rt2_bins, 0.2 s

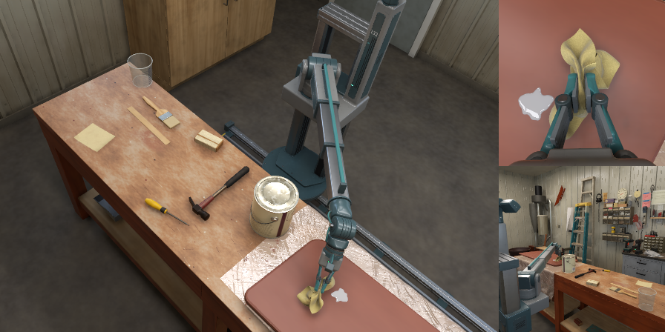R 883 661 987, 56 23 -80, 40 -92 0, 7. Base. Camera 1581 803 2383, -50 -37 -78, -68 72 9

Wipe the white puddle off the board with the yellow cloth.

0 128 131 121 128 128 129 240 128 128 128
